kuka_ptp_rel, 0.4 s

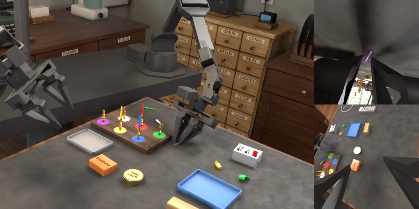R joints 20 9 98 29 40 147, 514 -234 201, 42 49 -77, 62 -77 -15, 66. L joints 23 39 88 50 47 -98, 503 157 15, 3 -62 -79, 100 4 0, 17. Camera 1185 -601 597, -65 63 -42, 65 75 10

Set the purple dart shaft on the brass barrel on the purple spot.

L: PTP_REL {A1 0.09, A2 0.07, A3 -0.16, A4 -0.04, A5 -0.18, A6 0.35}
L: GRIP(0.0)
